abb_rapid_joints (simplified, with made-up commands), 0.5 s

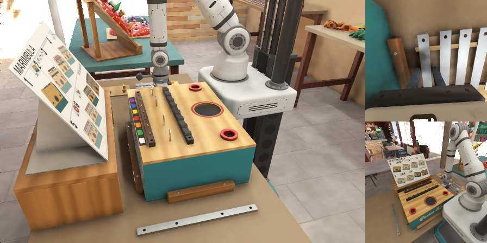R joints 10 36 145 0 -1 -6, 352 -53 21, 0 0 -100, -7 -100 0, 32. Torso joints 485. Base. Camera 593 983 609, -27 -80 -53, -95 31 1
MoveAbsJ [10.3,36.2,145.1,-0.1,-1.4,-6.0], v10, fine, tool0;
g_MoveTo 31.9;
Set_torso [484.7];
Set_base [0.0,0.0,0.0];

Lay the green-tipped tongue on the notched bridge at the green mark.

MoveAbsJ [10.2,36.1,145.1,-0.1,-1.3,-6.1], v10, fine, tool0;
g_MoveTo 0.0;
Set_base [-0.1,0.0,0.0];
